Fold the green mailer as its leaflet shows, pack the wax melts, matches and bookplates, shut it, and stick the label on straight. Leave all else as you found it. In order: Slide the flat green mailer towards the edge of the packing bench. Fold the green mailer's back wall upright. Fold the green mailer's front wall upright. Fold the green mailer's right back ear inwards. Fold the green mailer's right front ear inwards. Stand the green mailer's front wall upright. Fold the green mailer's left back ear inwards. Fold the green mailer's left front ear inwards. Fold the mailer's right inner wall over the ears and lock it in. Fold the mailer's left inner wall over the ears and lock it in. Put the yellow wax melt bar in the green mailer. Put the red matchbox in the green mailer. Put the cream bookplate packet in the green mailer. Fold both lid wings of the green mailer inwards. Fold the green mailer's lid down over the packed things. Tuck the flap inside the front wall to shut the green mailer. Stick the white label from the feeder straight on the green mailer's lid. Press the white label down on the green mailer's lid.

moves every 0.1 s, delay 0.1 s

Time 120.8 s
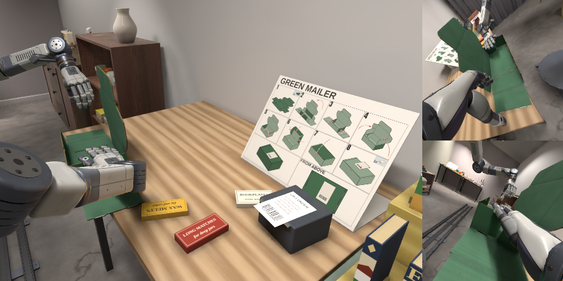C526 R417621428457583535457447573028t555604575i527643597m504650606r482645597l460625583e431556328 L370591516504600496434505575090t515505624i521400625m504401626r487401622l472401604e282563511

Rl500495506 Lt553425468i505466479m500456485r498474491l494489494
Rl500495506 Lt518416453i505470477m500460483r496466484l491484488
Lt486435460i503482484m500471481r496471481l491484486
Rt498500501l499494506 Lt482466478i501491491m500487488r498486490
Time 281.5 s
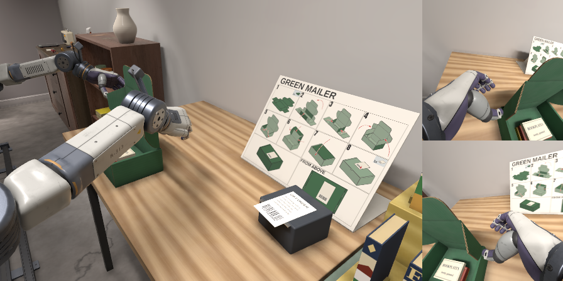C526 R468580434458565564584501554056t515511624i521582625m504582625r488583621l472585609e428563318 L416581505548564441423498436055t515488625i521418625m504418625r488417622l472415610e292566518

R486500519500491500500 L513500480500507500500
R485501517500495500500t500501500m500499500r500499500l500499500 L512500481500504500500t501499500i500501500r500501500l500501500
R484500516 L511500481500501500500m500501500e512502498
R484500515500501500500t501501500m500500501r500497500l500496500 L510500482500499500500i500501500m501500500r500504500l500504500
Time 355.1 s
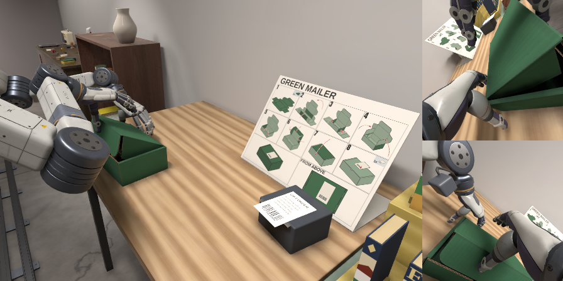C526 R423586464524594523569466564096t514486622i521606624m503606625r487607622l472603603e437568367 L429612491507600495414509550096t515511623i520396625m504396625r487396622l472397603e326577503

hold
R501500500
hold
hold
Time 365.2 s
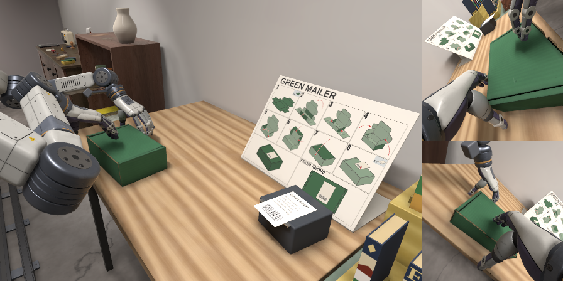C526 R411596445506600507569491572096t515487623i521606624m504606625r487607622l472603603e436570355 L429612490508600495414509551096t515511623i521396625m504396625r487396622l472397603e325577503

R500489500501500499500e504494504
hold
hold
hold
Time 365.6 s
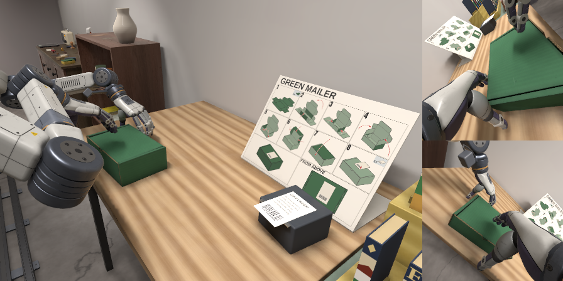C526 R411592445507599508569489572096t515487623i521606624m504606625r487607622l472603603e437568357 L429612490508600495414509551096t515511623i521396625m504396625r487396622l472397603e325577503

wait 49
Rr500493501l500501500
Ri501500500m501500500r500467498l501483506
Ri502500500r502438474l505452500
Rm502500500r502444453l507437475
Rr503468452l505455455
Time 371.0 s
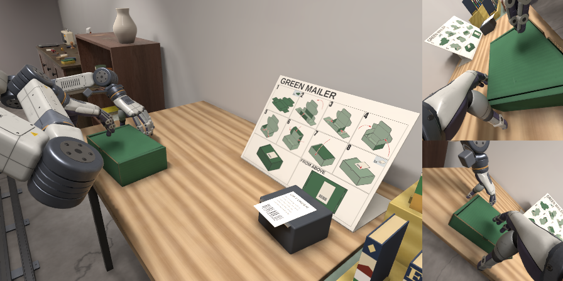C526 R411592445507599508569489572096t515488623i522606624m505606625r487571618l473584609e437568357 L429612490508600495414509551096t515511623i521396625m504396625r487396622l472397603e325577503

Rl502482459
Rl501498481
Rr500500494l501500494
R503499497t500501500i500496501r500501495l501501496 L500498501
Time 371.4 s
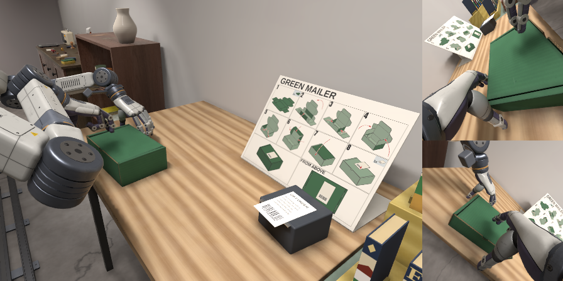C526 R411592445507599508569489572096t515487623i523606624m506606625r490539571l478538563e437568357 L429612490508600495414509551096t515511623i521396625m504396625r487396622l472397603e325577503

R517498487500502499500t500509503i500492503m500496501 L502490503
R532497476501505499500t500505501i500492501m500495500 L503479505
R541496469501506499500t500507501 L503469504
R542495467501506499500m500491499 L500465501
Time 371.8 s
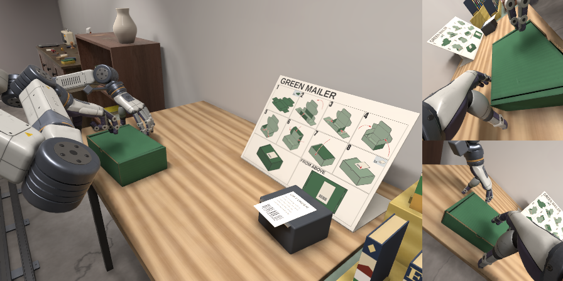C526 R417592440508599508570489570093t515493624i523599626m506603626r490540566l479539559e438566349 L429608492508600495414509551096t515511623i521396625m504396625r487396622l472397603e326575504

R541496468501506498500t500503500i500497499m500496499e501472451 L496466495499501499500
R541496469501506498500t500509500i500496500m500490500 L491471489498502498500t500492501i500507501m500506500r500504500l500502501
R540495470501506498500i500495500m500495500 L485480482497503496500
R540496469500506499500t500507499i500489500m500488500 L481486477497504495500i500506500m500506500r500504500
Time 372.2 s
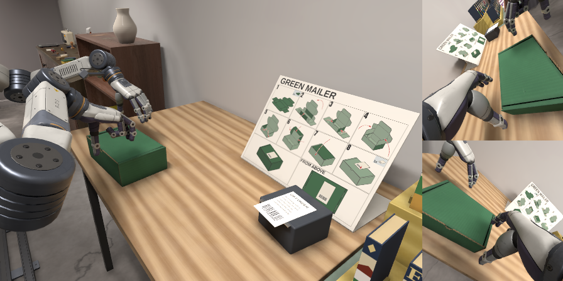C526 R434590427511599509576486564081t515499626i523594625m506596625r490540566l479539559e439555329 L428595490509599494415511552096t515509624i521397625m504397625r487397622l472397603e327572507

R541496468501506499500t500508499i500495500m500495500 L480491476496504495500t500496500i500504500m500506500r500504500
R541496469501506499500t500510500i500490500m500489500 L484492480497503496500t500496500i500504500m500506500r500504500
R541496469501506498500t500505500i500498500m500498500 L489495486498502497500t500496500i500505500m500506500r500504500
R541496469501506498500t500512500i500492500m500493500r500500497l500500498 L493497491498502498500t500496500i500504500m500505500r500504500l500497498
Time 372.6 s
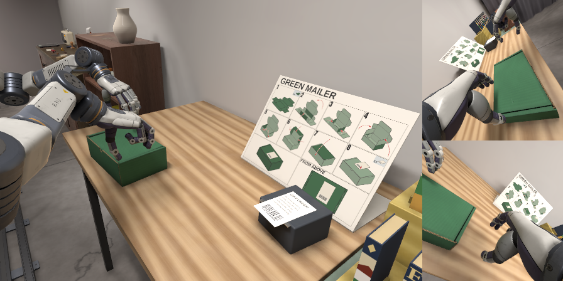C526 R451588415513599509581484557061t515509624i523586625m506585625r490540566l479539559e435543313 L421590481516598490419519555081t515501625i521405626m504405625r487402622l472399604e320575507

R541497468501506498500t500503500m500495500r500500501l500500501 Lt500496500i500504500m500505500r500504500
R540496469501506497500t500508500i500490500m500490500r500500501l500500501 Lt500496500i500505500m500505500r500504500
R540497469502506495500t500505499i500496499m500496499r500500501l500500501 Lt500496500m500505500r500504500
R540497469503506493500t501515498i500493499m500494499r500500497l500500497 Lt500496500i500504500m500505500r500504500
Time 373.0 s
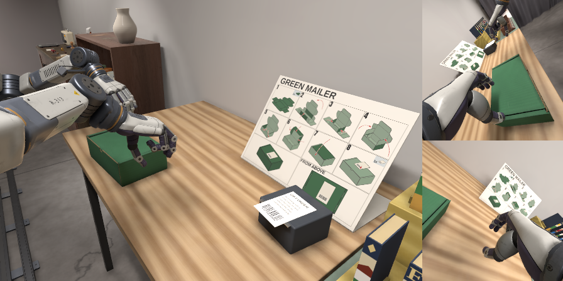C526 R468587402517598509585481550045t515517624i523577625m506577625r490540566l479539560e430532303 L419589478517598488420521556070t515496625i521411626m504412625r487407622l472396602e318576507

R540498468504506491500t500499500i501500500m500500501r500501500l501500500 Lt500496500i500505500m500505500r500504500
R539498468505506490500t500507499i500495500m500494500r500500499l500500499 Lt500496500m500505500r500504500
R539499468505506488500t499496501i500501501m500501501r500500502l500500502 Lt500496500i500505500m500505500r500505500
R539500469505506487500t500509499i499496500m500496499r500500499l500500499 Lt500496500i500505500m500505500r500505500
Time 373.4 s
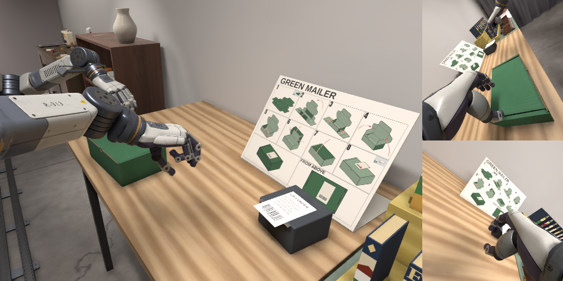C526 R484585389528595512586469542034t516524624i524573625m506573625r490540565l479539559e425524297 L419589478517598488420521556060t515492625i521417625m504418625r487412622l472396602e318576507

R539500469506506487500t499496501i500501500m500501500r500500501l500500501 Lt500502500i500505500m500505500r500505500
R538499469506505488500 Li500505500m500505500r500505500
R535500471505505489500 Li500505500m500505500r500505500
R532500474504505489500t500497500 Li500505500m500505500r500505500
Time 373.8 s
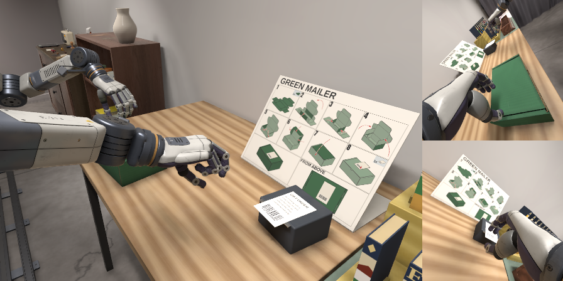C526 R501585377545588516582452532032t515524624i523571625m506571625r490540566l478539559e423520295 L419589478517598488420521556053t515491625i521422626m504424625r487418622l472396602e318576507

R526500480504504491500 Li500505500m500505500r500505500
R520500484503503493500 L500500500i500506500m500504500r500505500
R513499490502502495500 Li500505500m500504500r500505500
R508499494501502497500 Li500506500m500504500r500505500
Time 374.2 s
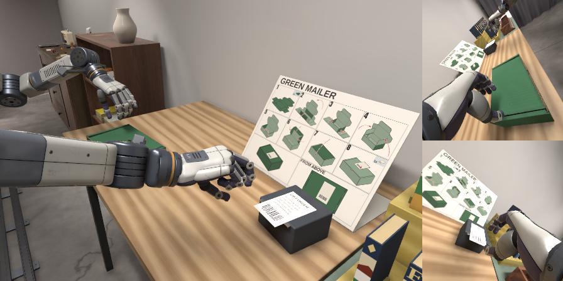C526 R512585368556581518577441525035t515522624i523572625m506572625r490540566l478539560e423521295 L419589478517598488420521556048t515493625i521429626m504430625r487424622l472396602e318576507

R504500497 Li500506500m500504500r500506500
Li500506500m500504500r500506500
Li500506500m500504500r500506500
Li500506500m500504500r500506500
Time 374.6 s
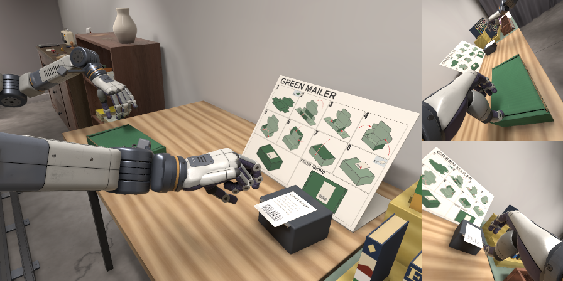C526 R515585366559579518575438523035t515522624i523572625m506572625r490540566l478539560e423522295 L419589478517598488420521556042t515493625i521436626m504435625r487431622l472396602e318576507

Li500506500m500505500r500506500
Li500506500m500505500r500506500
Li500506500m500505500r500506500
Li500506500m500505500r500506500
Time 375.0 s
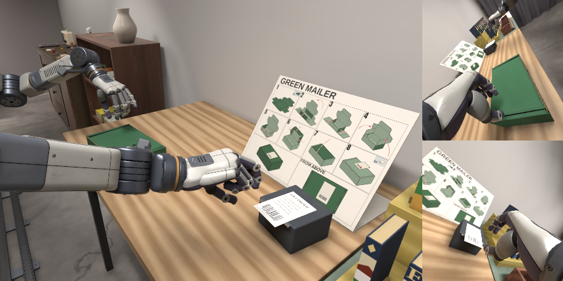C526 R515585366559579518575438523035t515522624i523572625m506572625r490540566l478539560e423522295 L419589478517598488420521556036t515493625i521443626m504440625r487438622l472396602e318576507

Li500505499m500505500r500506500
Lm500505500r500506500
Lm500505500r500505500
Lt500491499i500503499m500500499
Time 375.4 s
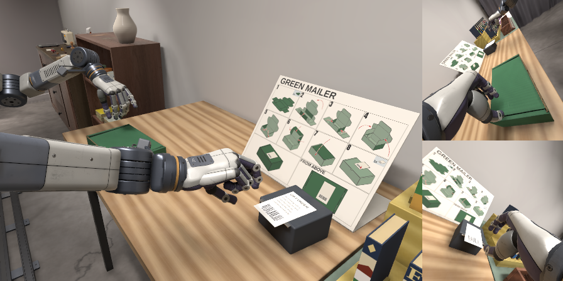C526 R515585366559579518575439523035t515522624i523572625m506572625r490540566l478539560e423522295 L419589478517598488420521556030t515493625i521450625m504446625r487446622l472396602e318576507

Lt500492500i500500501m500502500l500503502
Lt500491500
Lt500492500
Lt500492500
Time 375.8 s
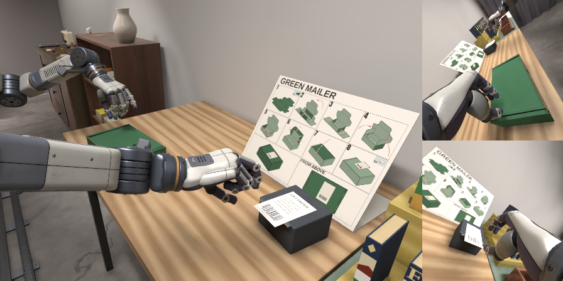C526 R515585367559579518575439523035t515522624i523572625m506572625r490540566l478539560e423522295 L419589478517598488420521556020t515485624i521450625m504449625r487449622l472398603e318576507

Lt500493500
Lt500494500
Lt500494500l500497498
Lt500494500
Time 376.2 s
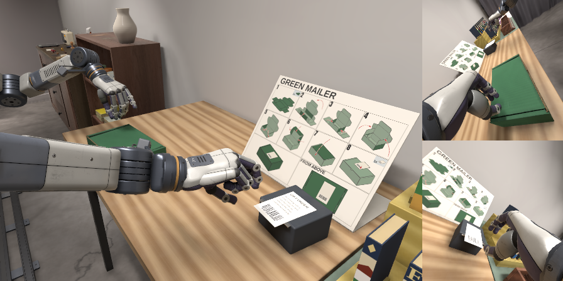C526 R515585366559579518575439523035t515522624i523572625m506572625r490540566l478539560e423522295 L419589478517598488420521556012t515476624i521450626m504450625r487449622l472399604e318576507

Lt500494500
Lt500495500
Lt500495500
R502507501501500498500t500503500m500499500 Lt500495500
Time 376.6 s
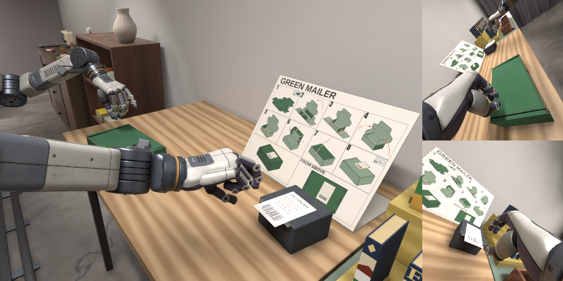C526 R515585366559579518575439523035t515522624i523572625m506572625r490540566l478539560e423522295 L419589478517598488420521556005t515469624i521450626m504450625r487449622l472396602e318576507

R505521503502500493500t501507499i500498500m500497500r500500498l501500499 Lt500496500
R507534505503500489500t500502500i500500501m500499500r499500500l501500500 Lt499496500
R508538507504500487500t500505499i500497500m500497499r500500499l500500499 Lt499496500
R509534507504499489500t500499500i501500500m500499500r500500501l500500501e511534518 Lt500496500
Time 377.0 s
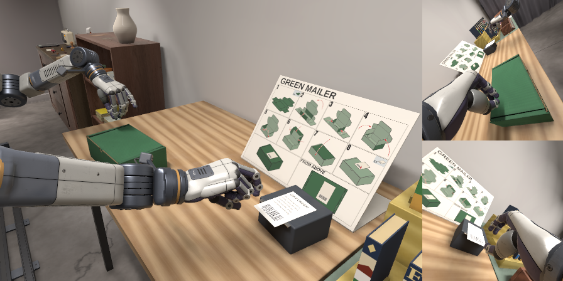C526 R516591368565573520570432521030t515526624i523571625m506570625r490540565l479539559e425528298 L419589478517598488420521556000t515464624i521450626m504450625r487449622l472396602e318576507

R512525506503499492500t500505499i500497499m500497499r500500499l500500499e509528517 Lt500496500
R516512506501500495500t500498501i500499500m500501501r500500501l500500501 Lt500495500
R517507506t500504500i499497500m500499500r500500499l500500499 Lt500498499i500502499m500501500
R516503505t500498501i500501501m500501501r500500501l500500501 Lt501489496i499506498m500503499
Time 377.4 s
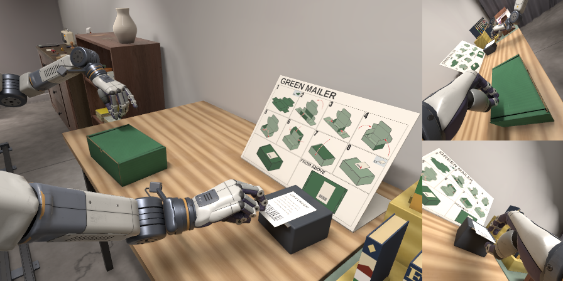C526 R521602370573564523562423519025t515528623i524569625m506568624r490540565l478539559e429540304 L419589478517598488420521556000t515461625i521449626m504450625r487449622l472396602e318576507

R512502503t500504499i500498499m500497499r500500499l501500500 Lt501487495i499508497m500503498l500500501
R507501502t500501500i500499500m500499500r500500501 Lt501495499i500503499m500501500
Rt500506499i500496499m500497499r500500499l501500499 Lt501497499
Rt501510498i499495499m500496499r500500497l500500497
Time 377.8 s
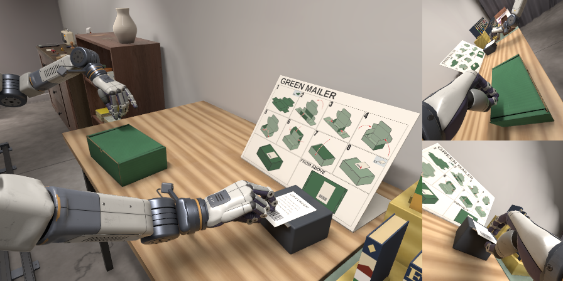C526 R527603372573564523561423519023t515529624i523567625m506567625r490540565l479539559e430544307 L419589478517598488420521556000t514458624i521449626m504451625r487449622l472396602e318576507

R500500500t500499500i500501500m500500501r500500501l500500501 Lt501497499m500500499
Rt500501500i500499500m500499500r500501500l500500501
Rt500504499i500497500m500497499r500501498l500501498
Rt501510497i500494499m500494498r500500497l501500497
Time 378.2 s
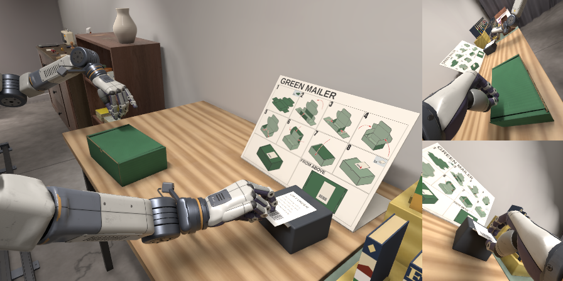C526 R527603372573564523561423519018t515533623i523566625m506565625r490540565l479539559e430544307 L419589478517598488420521556000t515459624i521449626m504450625r487449622l472396602e318576507

Rt501509497i500495499r500500497l501500497 Lm500501500
Rt501507498i500496499m500497499r500500497l501501498
Rm500498500l500500498
Rr500500497l500500498
